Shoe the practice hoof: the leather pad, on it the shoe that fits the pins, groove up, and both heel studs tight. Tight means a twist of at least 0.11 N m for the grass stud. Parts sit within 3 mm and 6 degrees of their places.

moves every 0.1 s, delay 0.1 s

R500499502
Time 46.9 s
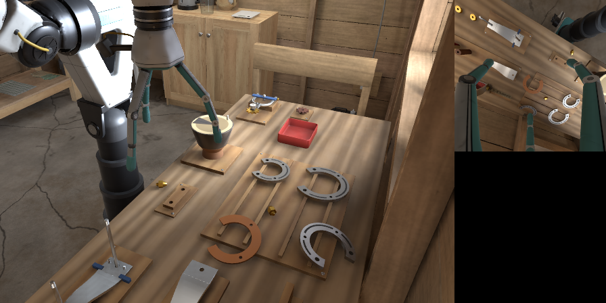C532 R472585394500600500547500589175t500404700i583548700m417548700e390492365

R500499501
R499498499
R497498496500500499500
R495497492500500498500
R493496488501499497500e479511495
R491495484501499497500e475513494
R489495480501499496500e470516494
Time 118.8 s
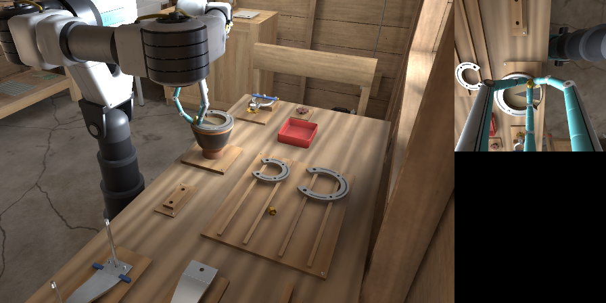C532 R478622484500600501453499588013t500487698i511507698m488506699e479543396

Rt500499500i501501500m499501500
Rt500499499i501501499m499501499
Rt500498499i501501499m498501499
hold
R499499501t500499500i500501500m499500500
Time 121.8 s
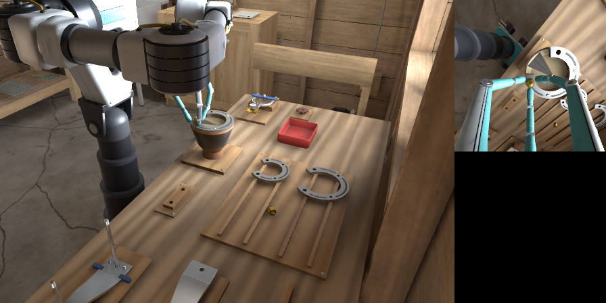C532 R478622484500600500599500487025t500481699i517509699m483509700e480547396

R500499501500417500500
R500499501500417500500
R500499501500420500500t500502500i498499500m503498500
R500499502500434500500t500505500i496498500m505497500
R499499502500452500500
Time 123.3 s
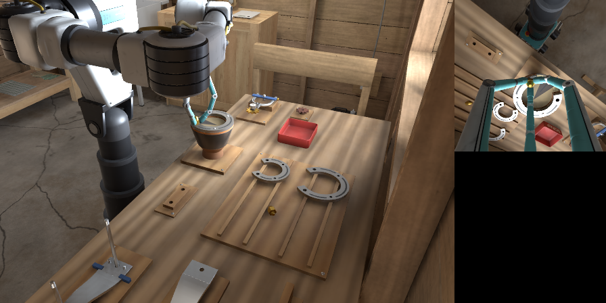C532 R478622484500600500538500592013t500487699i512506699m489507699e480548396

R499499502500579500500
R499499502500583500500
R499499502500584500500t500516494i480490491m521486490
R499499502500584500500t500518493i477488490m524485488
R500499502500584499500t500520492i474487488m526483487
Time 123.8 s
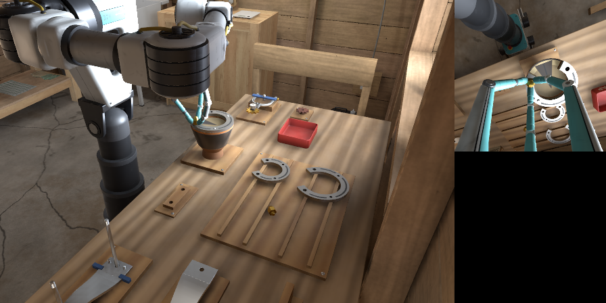C532 R478622484500600500599500514013t500487698i511506698m489507699e480549396

R500499502500585499500
R500499502500585500500
R500499502500585500500
R500499502500585500500e499497497
R500499502500585500500
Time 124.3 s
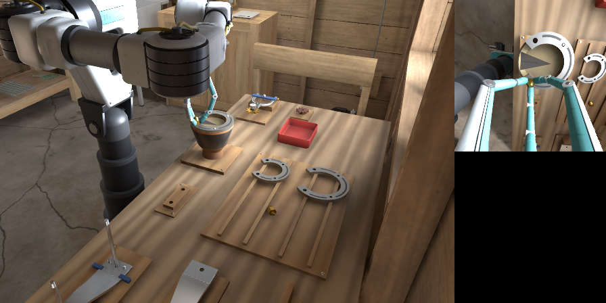C532 R477622484500600500556500417012t500488698i511506698m489507699e480549396

R500499502500585500500
R500499501500585500500
R500499501500584500500
R500499501500584500500
R500499501500584500500
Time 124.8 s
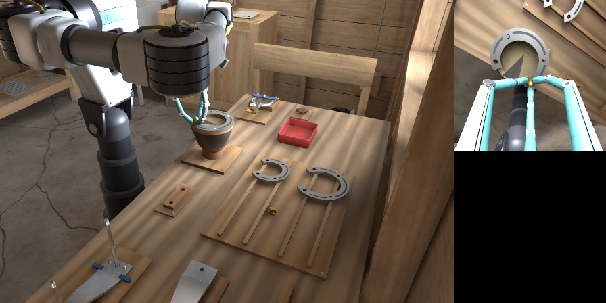C532 R477622484499600500449500414012t500488698i511507698m490507699e480548396

R500499501499585500500
R500499502499585500500t500519493i474487488m526482487
R499499502499585500500
R499499502500585500500
R499499501500585500500
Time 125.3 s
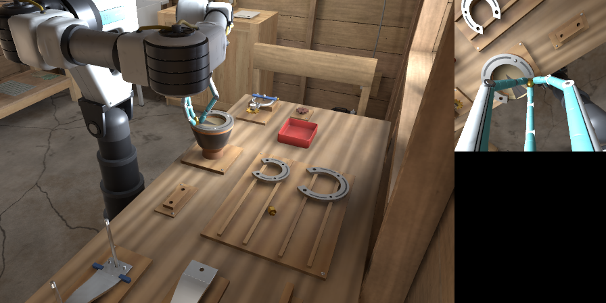C532 R478622484499600500400499508012t500488698i511507698m490507699e480548396

R499499501500585500500
R499499501500584500500
R499499502500581500500t500514495i480491492m520486491e499497499
R499499502500562500500t500505499i493497498m507495498
R499499502500539500500t500499500i501500500m499500500
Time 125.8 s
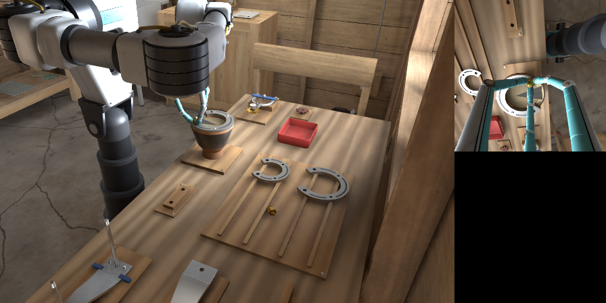C532 R478622484500600501462499593013t500487698i511507699m489506699e479548396

R500499502500519500500t500499500i501501500m499501500
Rt500499500i501501500m499501500
Rt500499500i501502500m498501500
Rt500498500i502501500
Rt500498499
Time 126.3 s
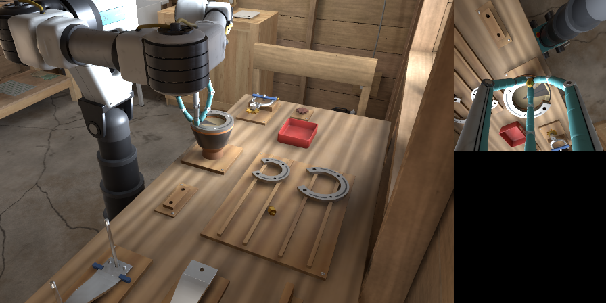C532 R478622484500600501486499599019t500484699i514508699m486508700e479547396

R499499501m498501500
R499499501499496500500t500499500i501501500m498501500
R499499501499475500500t500499501m498501500
R500499501500452500500i501501501
R500499501500432500500t500499501m499500500
R500499501500423500500
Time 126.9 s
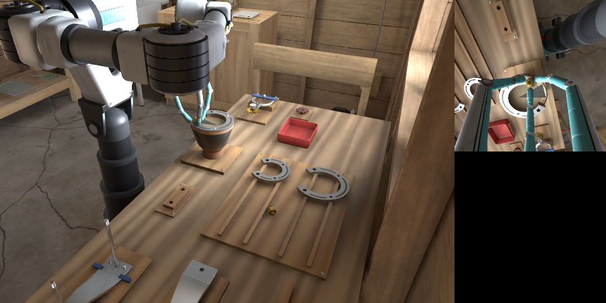C532 R478622484500600500459500591024t500482699i516509699m484510700e480547396

R499500501500419500500
R499500502500417500500
R499500502500417500500
R500499502500417500500
R500499502500417500500
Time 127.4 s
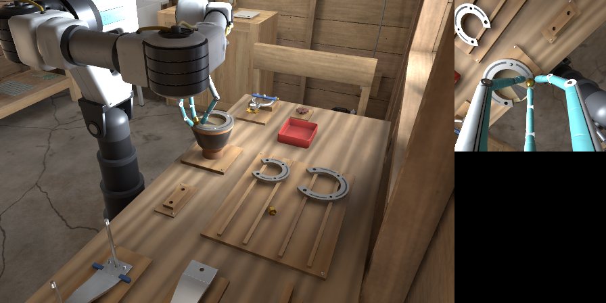C532 R477622484499600500400499508025t500481700i516509700m484509700e480548396

R500499501500417500500e499497498
R499499501500417499500
R499499501500417499500
R499499501500417500500
R500499502500417500500
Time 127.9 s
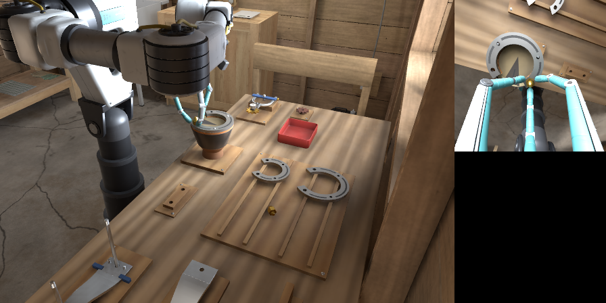C532 R477622484500600500448500415025t500481700i516509700m484509700e480548396

R500499502500417500500
R500499502500417500500
R499499501500417500500
R499499501500417500500
R499499501500416500500
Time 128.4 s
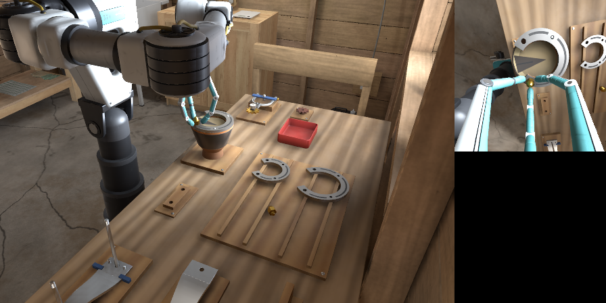C532 R478622484500600500552500415025t500481700i516509700m484509700e480548396

R499499501500416500500
R500499501500417500500
R500499502500417500500
R500499502500417500500
R500499502500417500500
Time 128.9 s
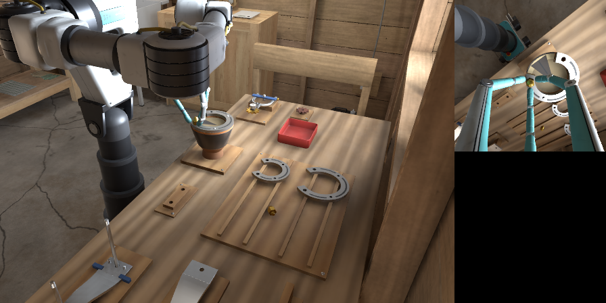C532 R478621484500600500600500508025t500481700i516509700m484509700e480549396

R499499501500417500500
R499499501500420500500t500503500i497498500m503498500
R499500501500433500500t500505500i495497500m505497500
R500500502500451500500t500505500i495497500
R500500502500471500500t500505500i499499500m501500500
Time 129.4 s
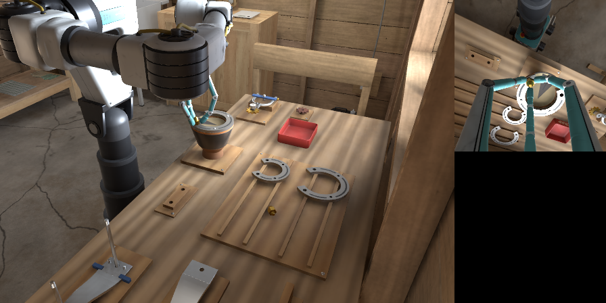C532 R477621484500600501545499590019t500484700i513508700m486507700e479549396

Rt500508497i490493496m511495496
Rt500516494i479487491m521489491
Rt500522490i472483485m529485486
Rt500521491i472484486
Rt500520492m526485488
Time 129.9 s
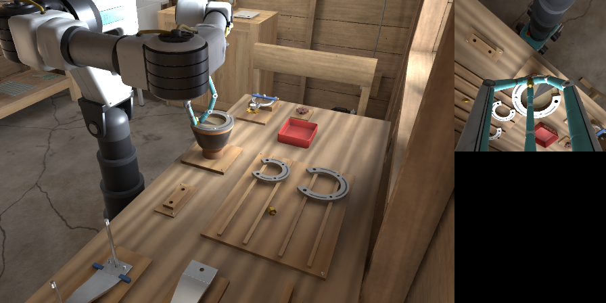C532 R478622484500600501528499596013t500487698i512506699m489507699e479550396

R499498502500504499500m525485488
R499498502499523499500e500495499
R499498502499547500500
R499499502500566500500
R499499502500575500500i471487487m524483488
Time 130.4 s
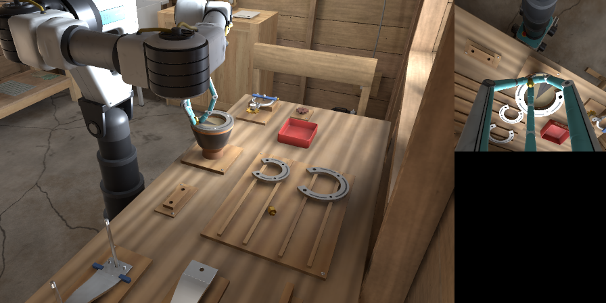C532 R478622484500600500552500585013t500487698i512505699m490507699e480549396

R499499502500579500500
R499499502500580500500
R500499502500581500500
R500499502500581500500
R500499502500581500500i471488487m524482488
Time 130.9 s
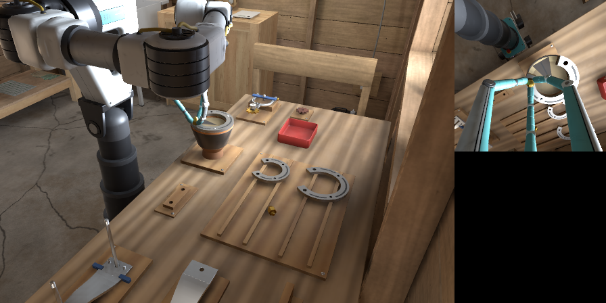C532 R478622484500600500600500498013t500487698i512506699m489507699e480549396

R500499502500581500500e499497498
R500499502500581500500
R500499502500581500500
R500499502500581500500
R500499502500581500500
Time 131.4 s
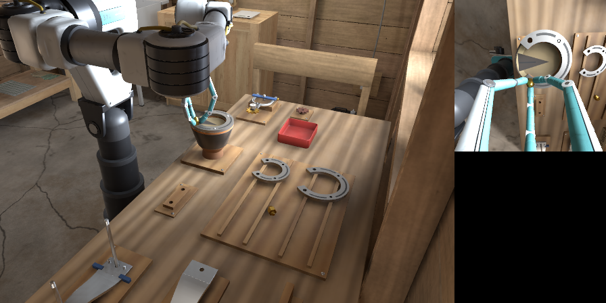C532 R477622484500600500546500411013t500487698i512506699m489507699e480548396

R500499502500581500500
R500499501500581500500
R500499501500581500500
R500499501500581500500
R500499502499581500500
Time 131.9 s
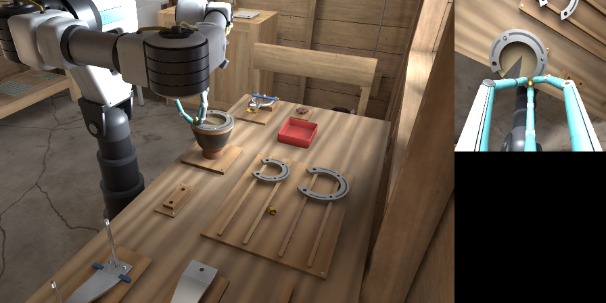C532 R478622484500600500444500417013t500487698i512506699m489507699e480548396

R500499502499579500500t500519493i471488487m523482488
R500499502500566500500
R499498501500551500500
R499498501500539500500e498496496
R499498501500533500500
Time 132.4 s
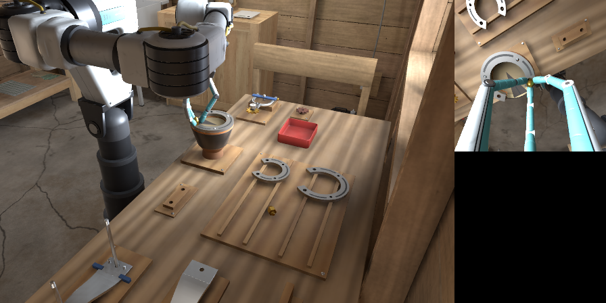C532 R478622484500600500400500493013t500487698i512506699m489507699e480549396

R500499502500531500500
R499499502500530500500
R500499502500529500500
R500499502500529500500i470489487m523482488
R500499502500529500500
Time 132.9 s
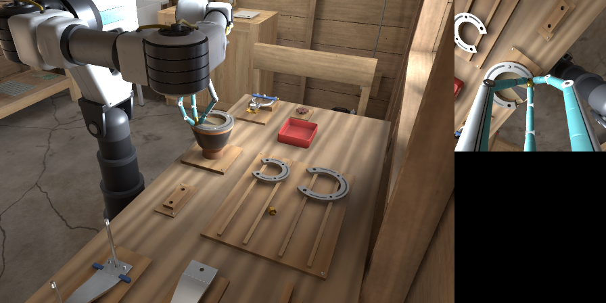C532 R478622484499600500406499533013t500487698i512506699m489506699e480548396

R499499501500529500500
R499498502500530500500
R499498502500530500500
R499498502500530500500
R499498501500528500500
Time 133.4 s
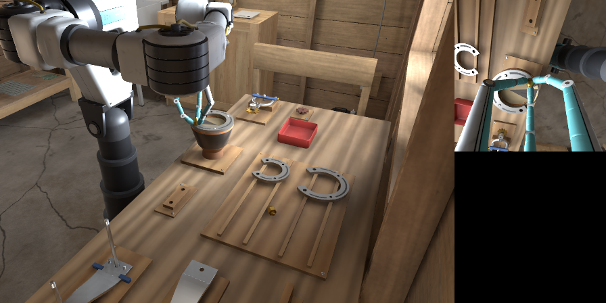C532 R478622484499600501426499567013t500487698i512506699m490507699e479548396

R499499501499523500500i469491486m522480488
R499499501499518500500
R499499502499514500500i468493486m520478488
R500498501500512500500
R500498501500510500500
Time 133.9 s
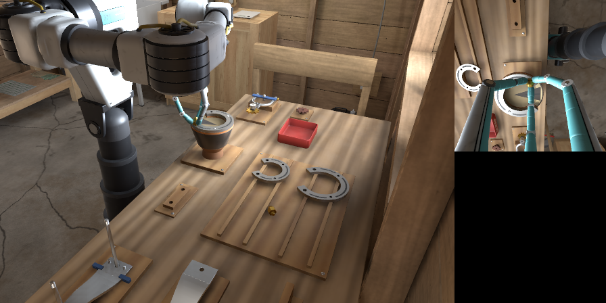C532 R478622484500600500447500585012t500487698i512504699m490508699e480547396

R500498501500510500500i468495487m520476488
R499499502500510500500
R499499502500510500500t501518493i467496486m519475487
R499499502500510499500
R499499501500510499500
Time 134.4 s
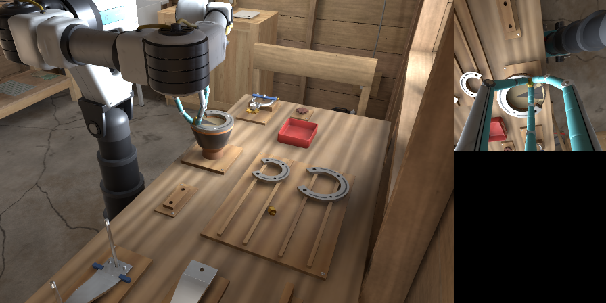C532 R478622484499600500458499591012t500487698i512504699m490508699e480547396

R500499501500497500500i467497487m518474488
hold
Rt501518493i466498486
hold
R500499502
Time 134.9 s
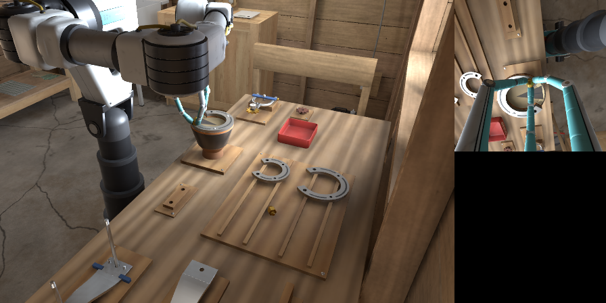C532 R477622484499600501457499590012t500488698i511505699m490508699e479548396

Rt500509497i484496495m511488495
Rt500499500i500499500m501500500
Ri501500500m499500500
Rt500499500i501501500m498500500
Rt500499500m498500500
hold
R499497501i499501500
R499494501i499501499
R501489499499498500500t500498500i501501500m498501500
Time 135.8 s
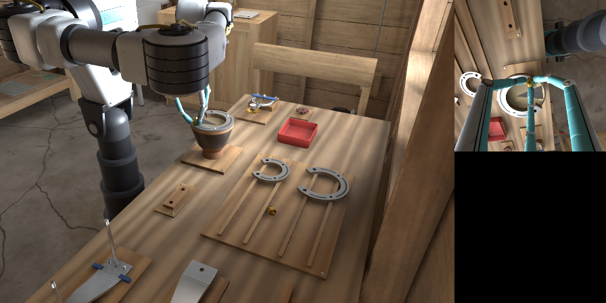C532 R478622484500600501457499590018t500484698i514506699m488509699e479548396

R505482495499494501500t500499500
R514480487498487501500t500499500i503502500m497501500
R524482477496477502500t500499501i502502500
R534490467495468503500t500498501i502502500m498500500
R542500459494462505500t500498501
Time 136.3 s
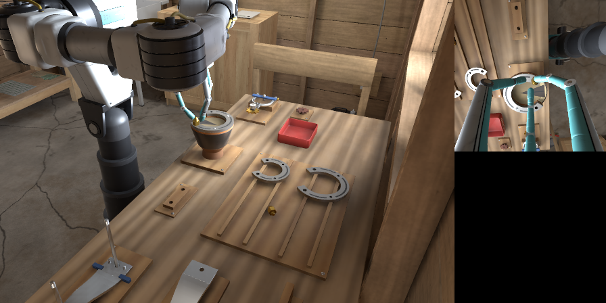C532 R481616481499600499447500585023t500483699i516508699m485510699e478544393

R547509454494458506500t500498500m499500500
R548515451494457507500i500501500m499500500
R548519451495456508500
R548521451495455508500
R548523451496455509500
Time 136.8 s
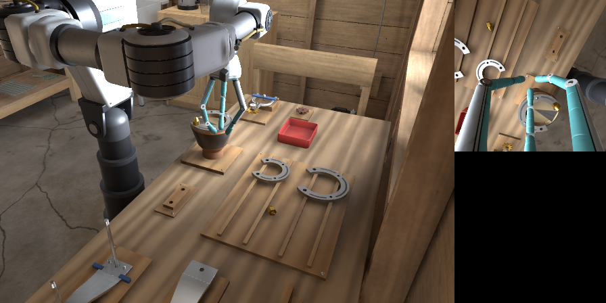C532 R498619463494599490411499546026t500480699i517510699m483510699e474545387

R547525451496455510500
R546527451496456511500
R545529452497456511500
R544531453498456512500
R541534453498456513500
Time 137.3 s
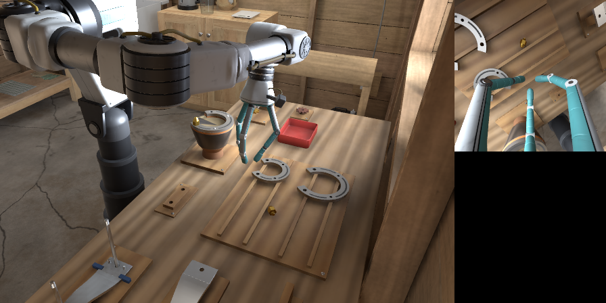C532 R516629443488597480401486490027t500480699i517510699m483510699e473549386

R537535456498459513500
R529536462498464512500
R521531471499472509500
R512525480500481506500
R506515489500488503500
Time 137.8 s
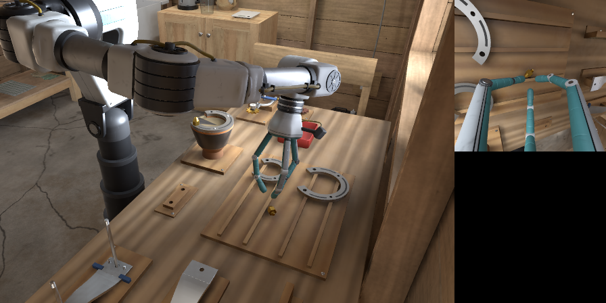C532 R529643426484595472423470444027t500480699i517510699m483510699e475553389

hold
R500503499
hold
R499500501
hold
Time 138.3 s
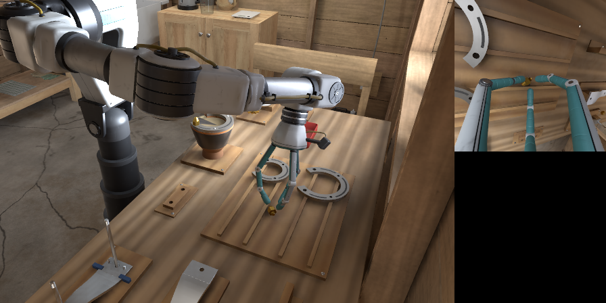C532 R531647423485594470430468436027t500480699i517510699m483510699e476555389

hold
R499500501
R499502500
R498505499500499500500
R498508498
R497510498500498500500
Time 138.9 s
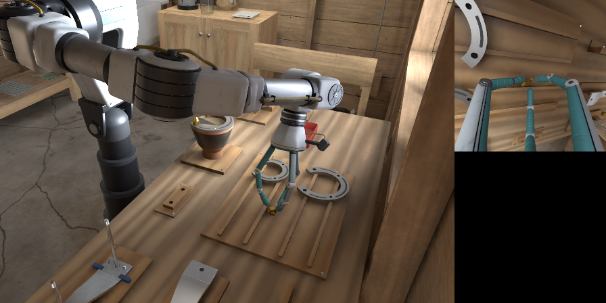C532 R531648422485594470430468436027t500480699i517510699m483510699e475556389

R497511497
R497510498
R498507498
R499504500
hold
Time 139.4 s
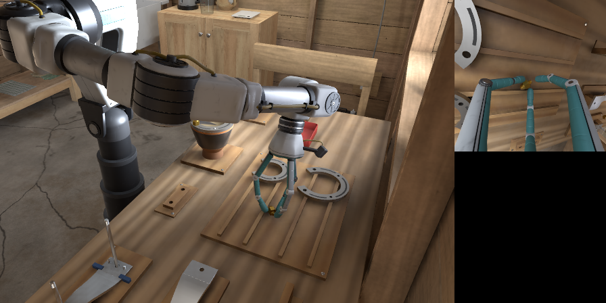C532 R530652421485594470431468435027t500480699i517510699m483510699e475558388

hold
Rt500502500i498499500m502499500
Rt500504500i496498500m504497500
hold
Rt500499500i496498500m499500500
Rt500501500i498499500m502498499
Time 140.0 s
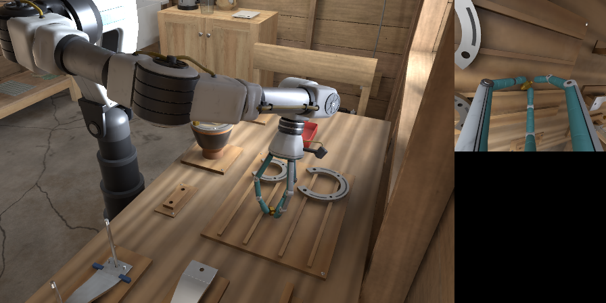C532 R530652421485594470431469435021t500483699i514508699m485509700e475558388

Rt500505499i495497498m507495498
hold
Rt500506498i496497498m507495498
Ri497498499
R499497501m505494498
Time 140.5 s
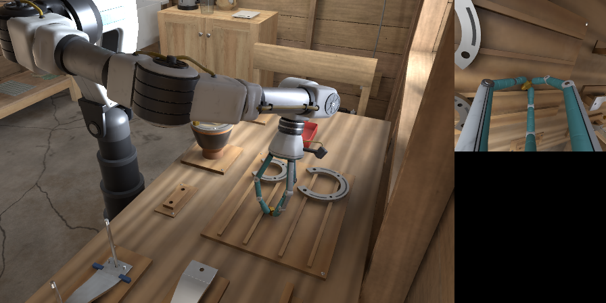C532 R530652421485594470431469435015t500484699i509505698m487509699e475558388

R499494501t500505499
R499486501t500503499i500500501m504494498
R500480501
R500477501m504494498
R500479501t500504499i499500499
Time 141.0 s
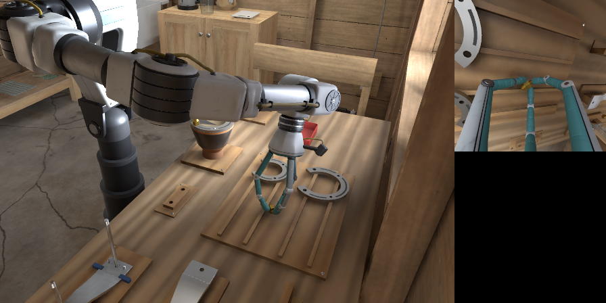C532 R530650421486594470431469435015t500484699i509505698m487509699e474556388

R499485501
hold
hold
hold
hold
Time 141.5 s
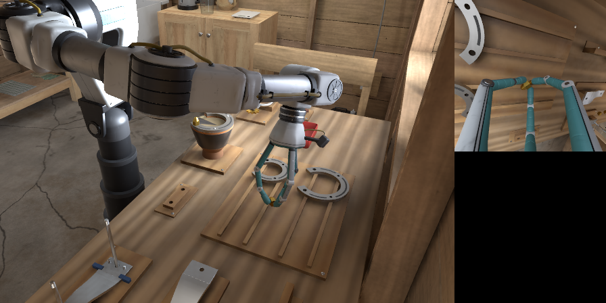C532 R530644421485594470431469435015t500484699i509505698m487508699e474554387

R499494504500497501500
R497487507502491502500i501500500m504494498
R494477515504482504500
R489468524507472507500i499500500
R484463536509463509500
R480461546511456510500
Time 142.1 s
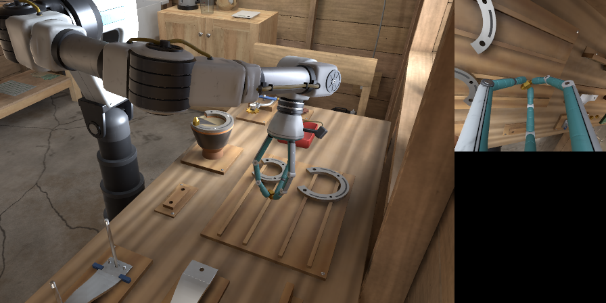C532 R529639424487595471443469424016t500484699i509505698m487508699e474551387

R477464554512453510500i500499500m503495498
R475468559512451510500t500503499
R473472561511450510500
R473476563511450509500
R472479563510450508500
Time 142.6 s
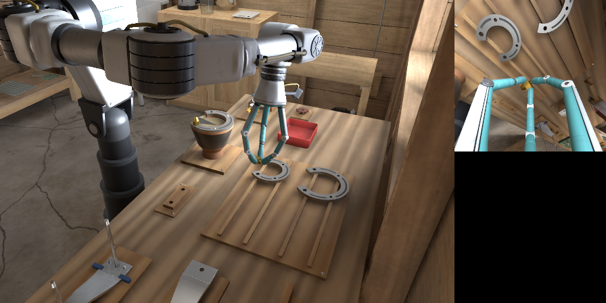C532 R521626444490597478501478402016t500483699i509505698m486508699e475545389

R472480564510449507500
R472482564510449506500
R472484565510449506500
R472486566509449505500
R472488566509449504500
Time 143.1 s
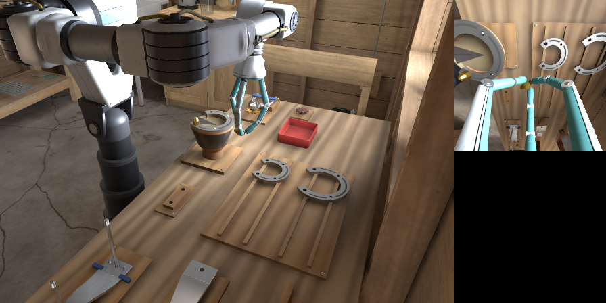C532 R510619468493599486565493424016t500483699i509505698m486508699e480544397

R472490566508449503500
R472493566508449502500
R472497565508449501500
R472501564507450500500
R475507556506454500500
